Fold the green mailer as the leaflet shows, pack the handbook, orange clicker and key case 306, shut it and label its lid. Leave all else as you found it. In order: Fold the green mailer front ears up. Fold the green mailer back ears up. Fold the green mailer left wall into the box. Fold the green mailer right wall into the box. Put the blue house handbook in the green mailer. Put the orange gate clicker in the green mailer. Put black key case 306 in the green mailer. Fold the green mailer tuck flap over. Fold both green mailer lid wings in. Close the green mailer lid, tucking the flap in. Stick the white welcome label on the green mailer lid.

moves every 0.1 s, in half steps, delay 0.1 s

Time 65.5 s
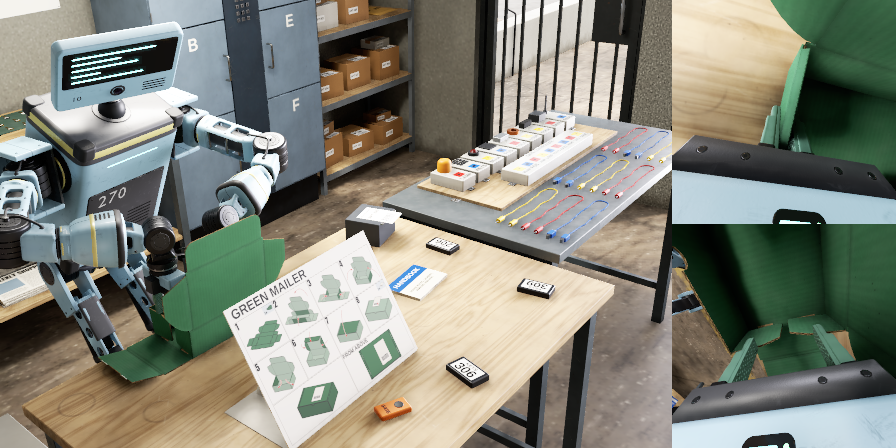C526 R392735620501600500573499431078e317671601 L433750658531590470431500427011e444682744

L507508506501498498495
L507508506501498498495
L505508504500498500497
L507516504
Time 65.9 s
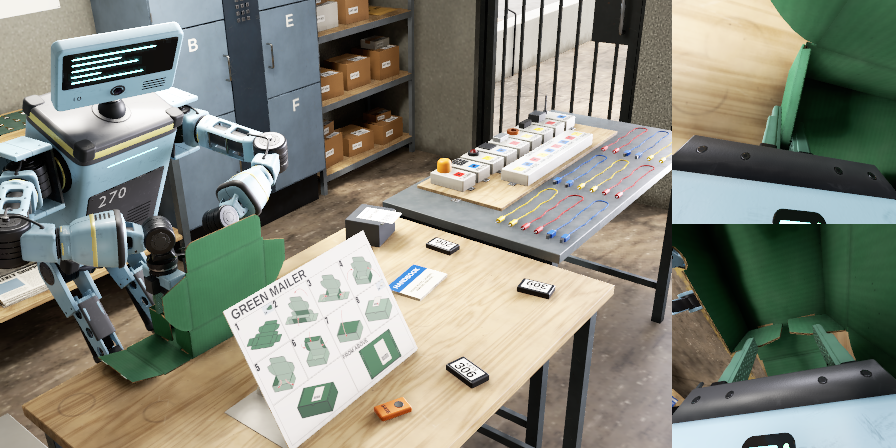C526 R392735620500600500573499431078e317671601 L433750659531590470431500428009e444682744

L507528504
L507538504
L507548506
L507552506500498500507
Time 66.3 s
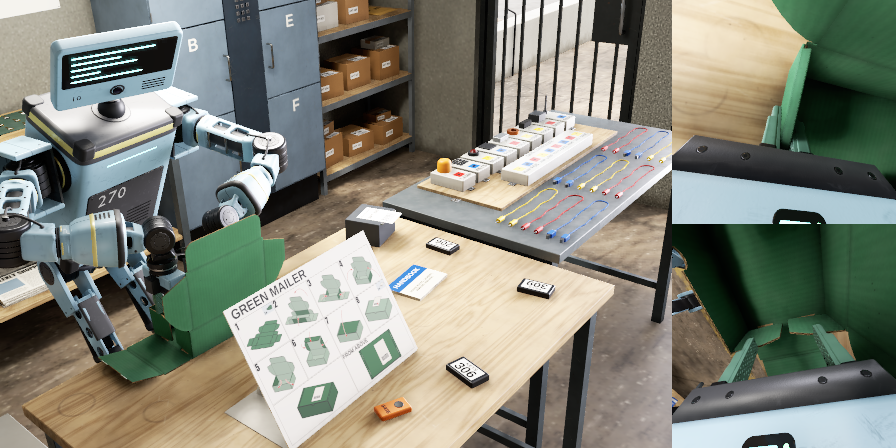C526 R392735620501600499573499431078e318671601 L433750659532590469431500428010e444683744

hold
L510540503497500495500
hold
hold
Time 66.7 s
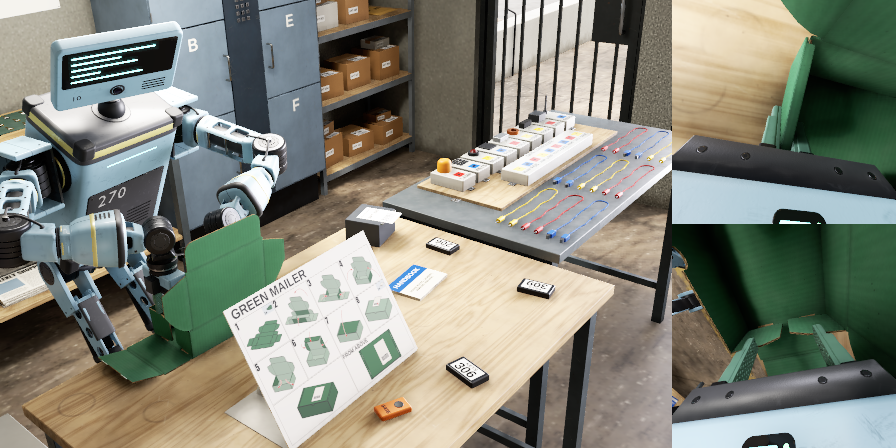C526 R392735620500600500573500431077e318671601 L433752659529591471431499427010e444684744

L510542503
R498518499500500500500 L512550503
L512552503
hold
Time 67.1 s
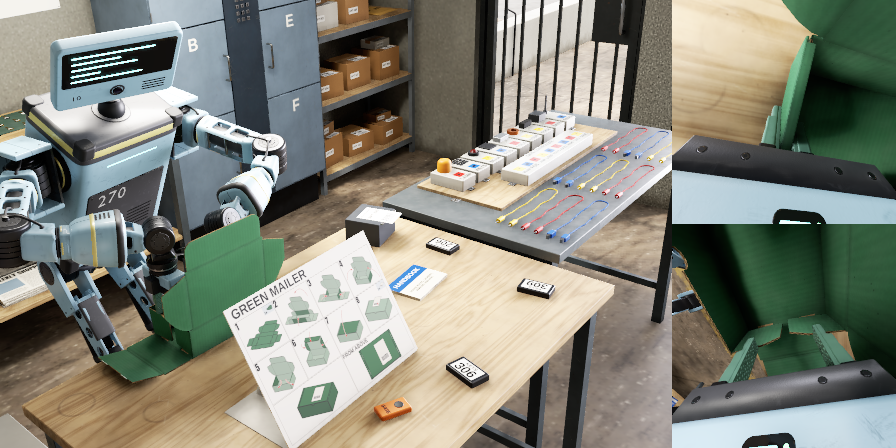C526 R392735620501600499573499431077e318671601 L433752659528592472431499427010e444684744

hold
R495480496500504500497 L512532501
R486450490501514496481 L511516499
R472452473498536487500 L511512499
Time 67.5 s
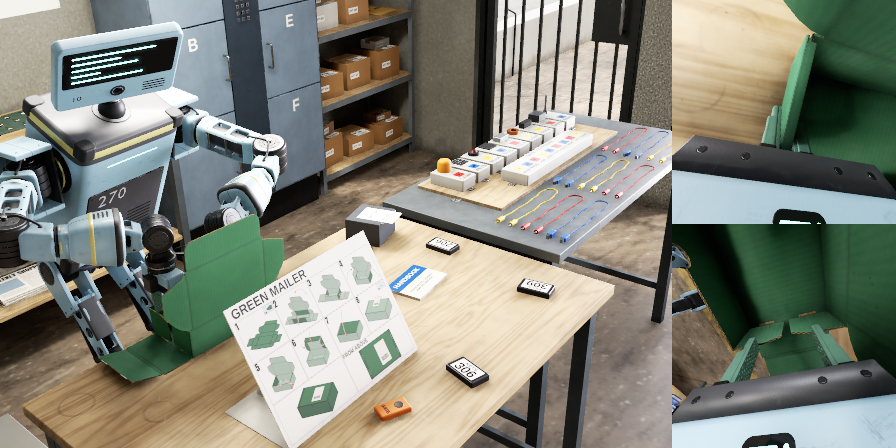C526 R391731620501600500571500429068e317671601 L433752659528592473431499427010e444684744

R453480461495558480482
R445500453496568478500e400498492
R445508451498568479484e407500498
R450516450500568477500e410508503 Le501502502
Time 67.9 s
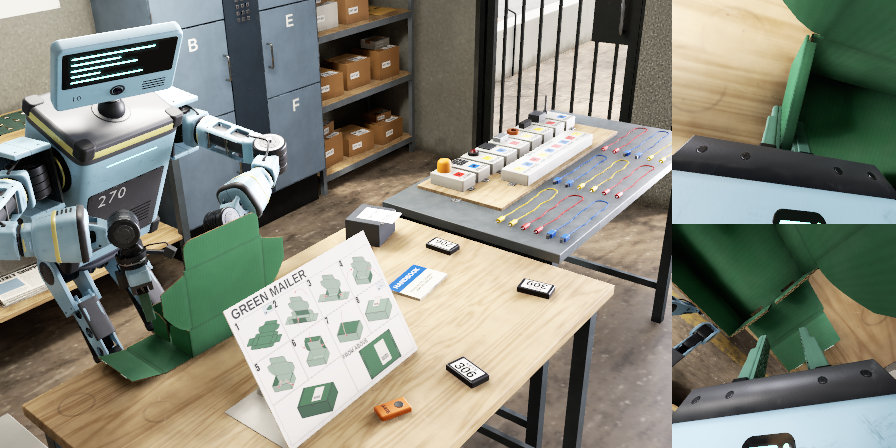C526 R381727611514599494534490406036e300669599 L433752659529591472431499427010e444684744

R452522449501568475489e410516509
R457524446503566474500e417512514
R459532447508566473492
R464538446508566473500
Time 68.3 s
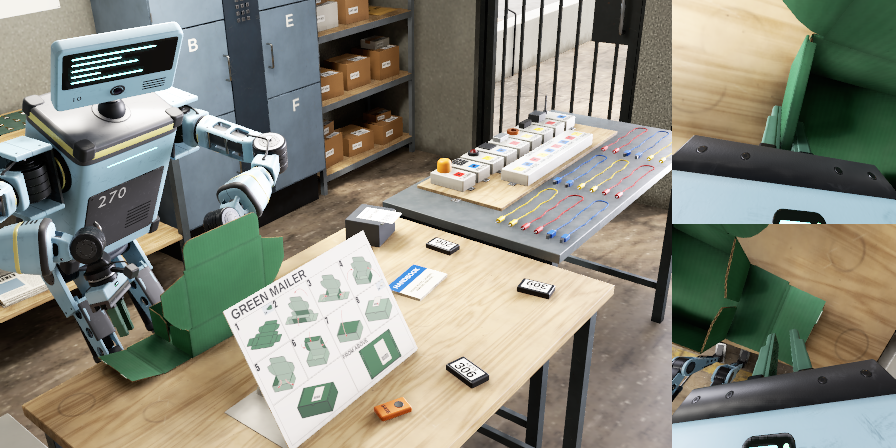C526 R371731600529595486482491402012e280671600 L433752659529591472431499427010e444683744

R464542446508564471491
R467546447511562470500
R470550452510556474500
R484558470507536483500
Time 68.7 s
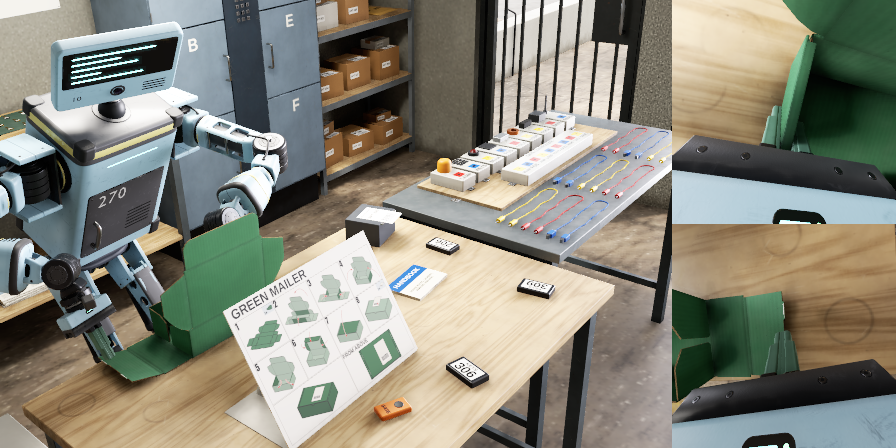C526 R363740588540589477439508422000e267673605 L433752659529591472431500427010e444683744

R496560493504514493500
R502538501501502496500
hold
R502502501
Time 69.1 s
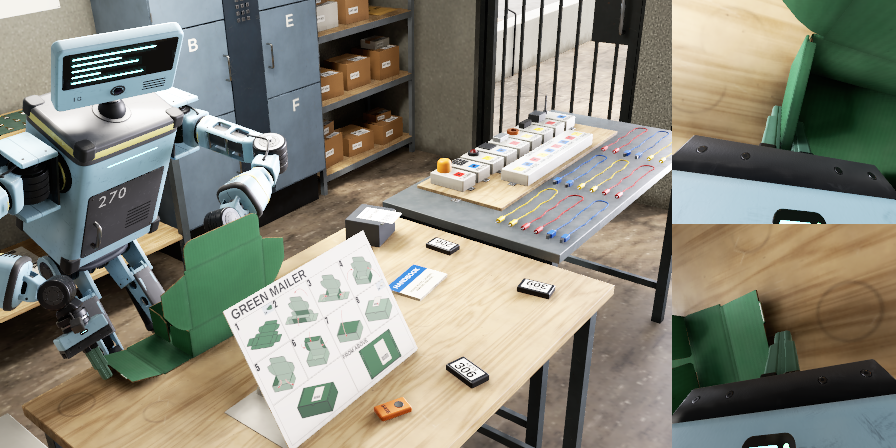C526 R362750586544587475431514429000e265676605 L433752659529592472431500427010e444683744

hold
R504502499502500501500
R510504503508500494500
R515506506513500489514
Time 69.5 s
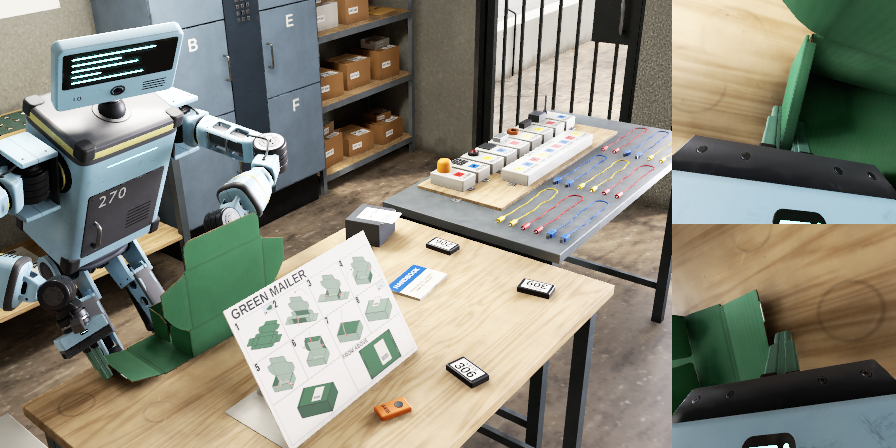C526 R362750587544587476431516429000e265676605 L433752659529592472431500427010e444683744

R511504505517500486500
R507498504518500487527
R510486509516498488500
R518474516513498489525
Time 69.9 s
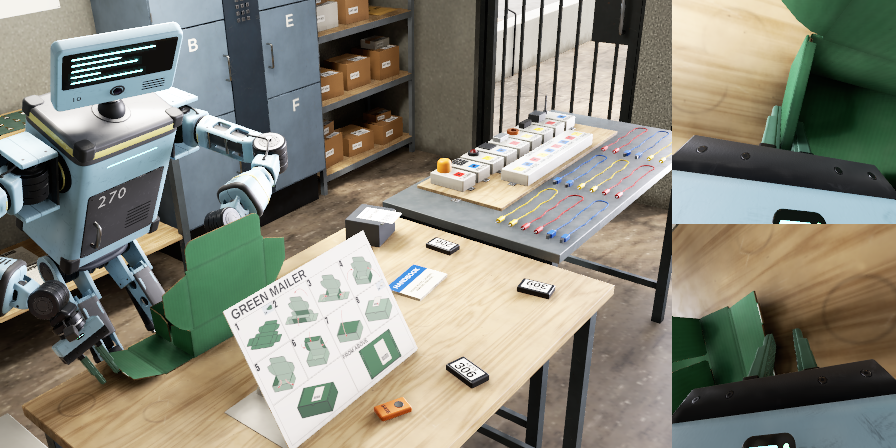C526 R363749587552584486433530432030e264675606 L433752659529592473431500427010e444683744

R521468521513498491500 L505514497
R524470526510498493523
R527468522500500500500
R531474523491500508508
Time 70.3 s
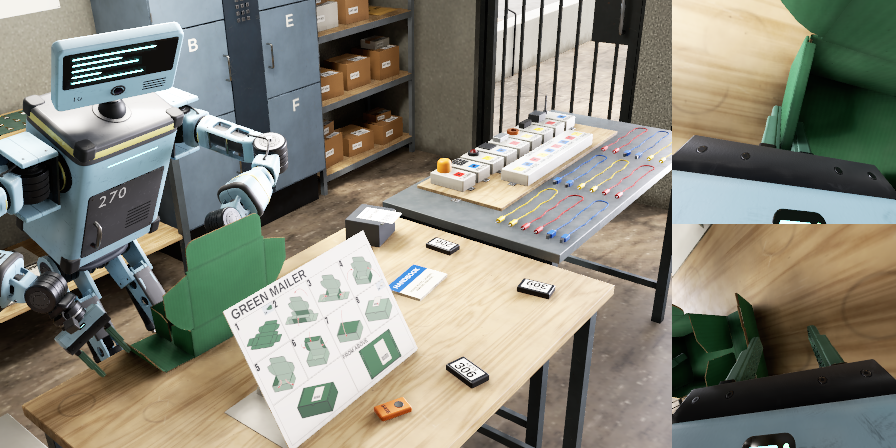C526 R367742591557582493436539434067e262674607 L433752659529592472431500427010e444683744

R533496524481500515500e545500482
R530518519476500520505
R512536503475500522500
R492550491475500522500
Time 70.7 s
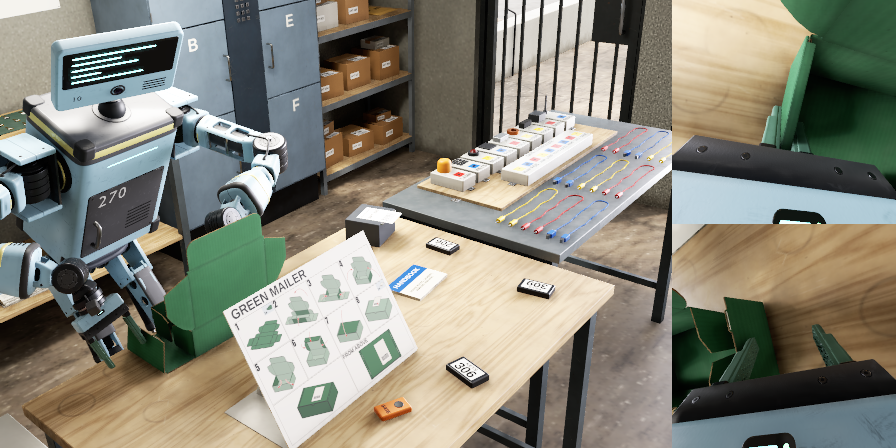C526 R373742595548586481433522430076e270675603 L434752660529592473432500427010e444683744

R483550487472500523500
R485544487474500524500
R493528494483500516500
hold
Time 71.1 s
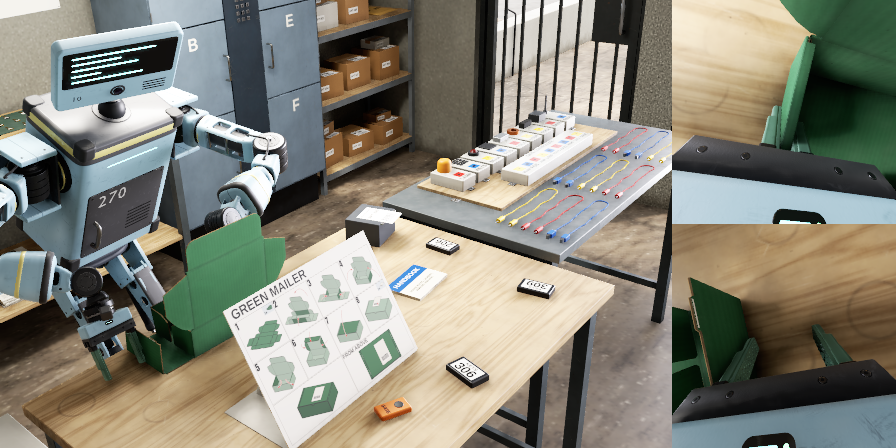C526 R370751593534588466431499428076e278678601 L433752659529591472431500427010e444683744

hold
R499506498
R501504498502500501500
R505492504507500496500
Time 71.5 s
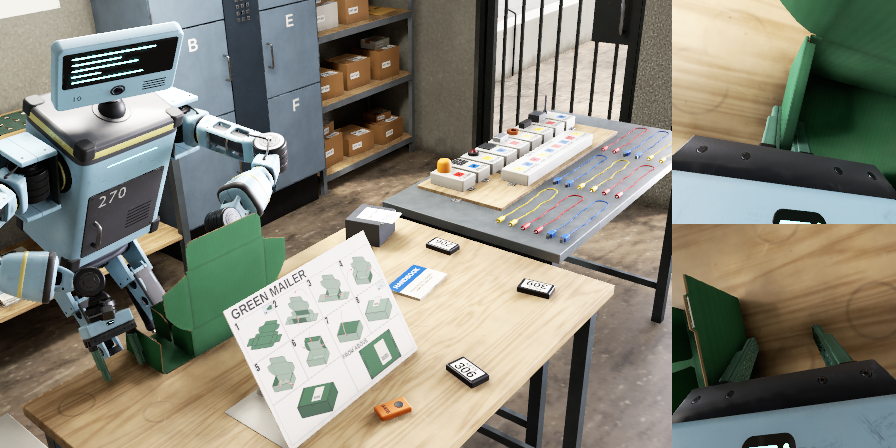C526 R370751593534587465431497428076e279679601 L433752659530591472431500427010e444683744

R514476508513500489503
R523462515520500483503
R526458518523502479500
R533462524525500478497
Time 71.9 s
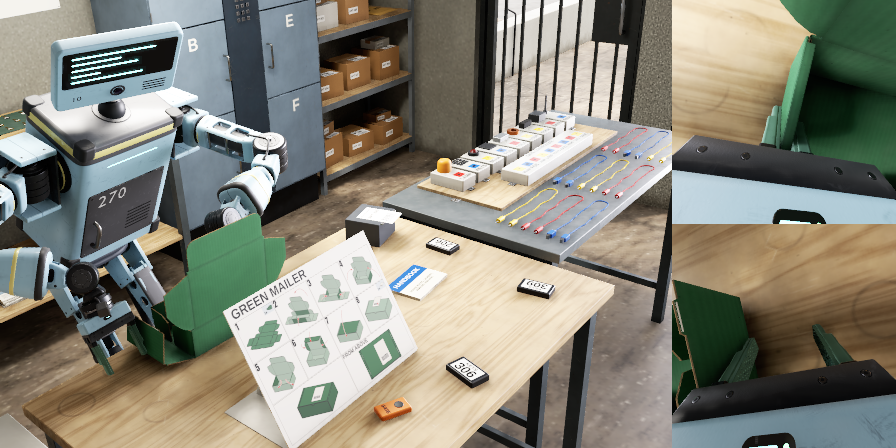C526 R372745595541587474431512429077e276677602 L434752660530591473432500427010e444683744

R536468525525498478491
R535476525521498483500
R535480523518500487497
R538482526518500487500e518492495
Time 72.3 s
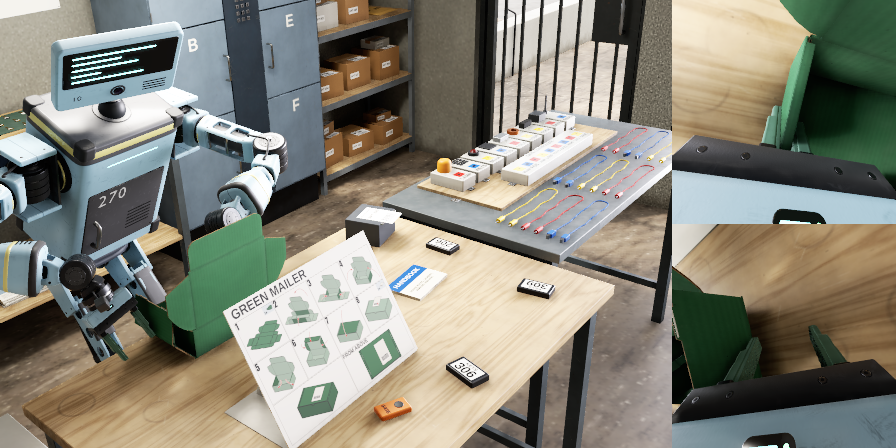C526 R379739600553584490435533432064e274676602 L434752660530591473432500426010e444683744

R538482526518500487495e518492495
R528474518518498488500e502498499
R519472512515498490500
R521486514510500493500
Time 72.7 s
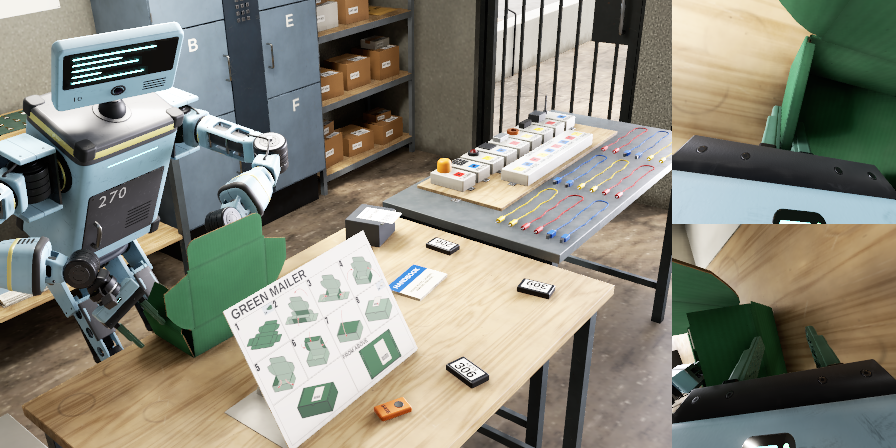C526 R385734605560580501439547436059e276675602 L434752659529591472431500427010e444683744

R531504523506500495495
R541510532496502501500
R541506537485504508492
R541504539478504512500
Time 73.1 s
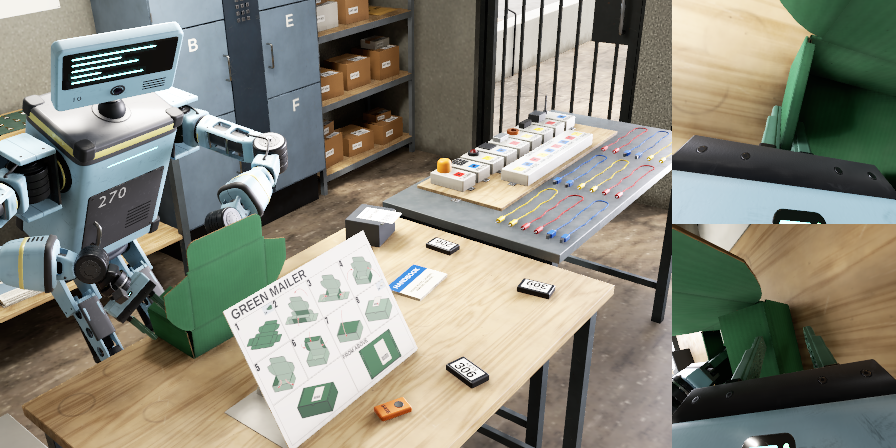C526 R392733612562579501439549437048e281676601 L434752659529592473432500427010e444683744

R538504536472502517495e584496491
R531506530471500521500e589492494
R520508518472500525500
R510518509476500526500
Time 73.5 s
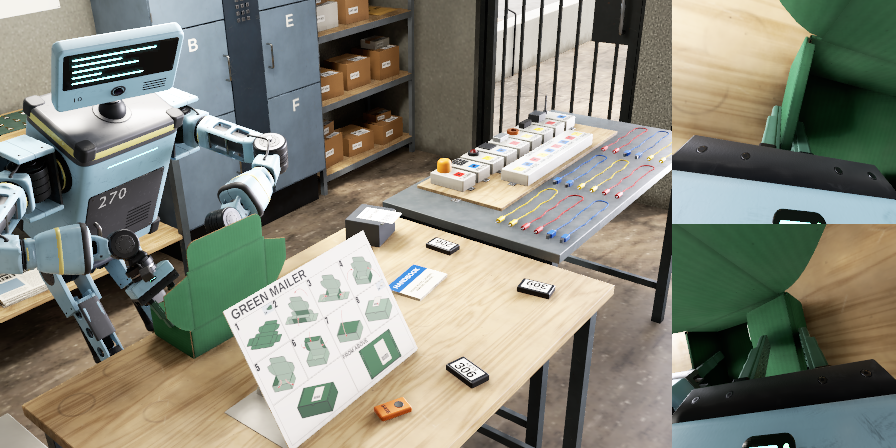C526 R399733618551584484433527431042e297676599 L434752659529591472432500427010e444683744

R506530508478498525494
R501546504486498521500
R501560504493498517494
R498564501499498512500
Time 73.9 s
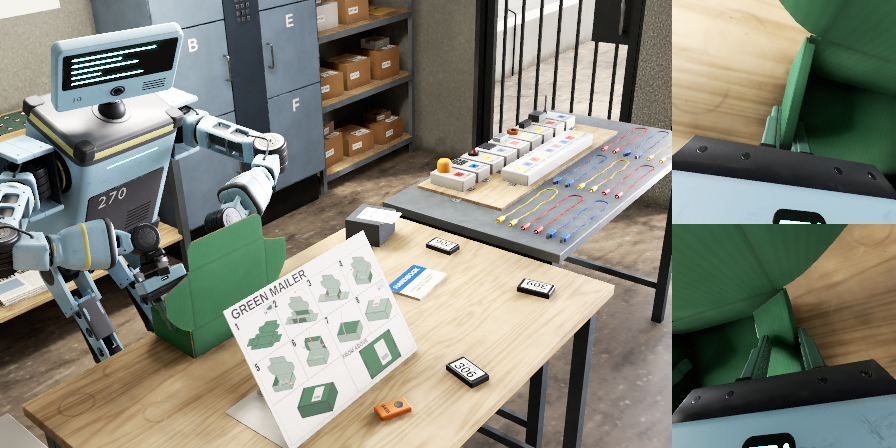C526 R399739618536588470430504428036e310676600 L434752660530591473432500427010e444683744

R498560501502498509497
R498542501
R498520499500500500485
R493514494
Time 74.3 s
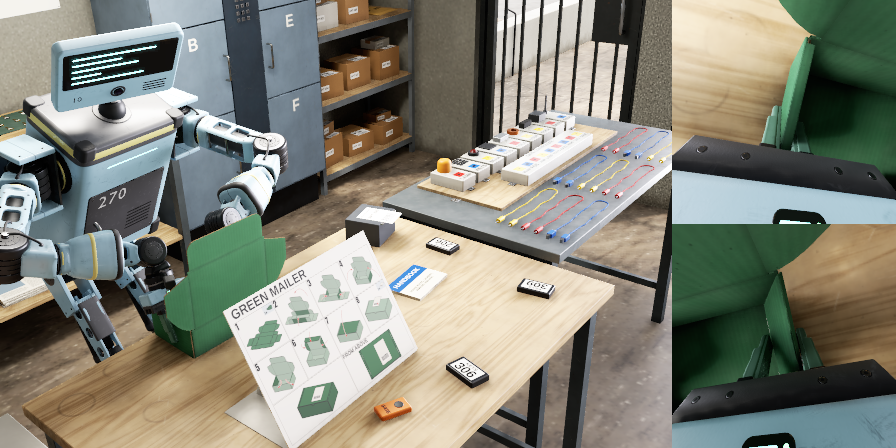C526 R398747618532590469431500428032e313680601 L434752659530591472432500427010e444683744

R493512494502500501490
R490512491499502502490
R489510488499502502490
R490508491499502502491
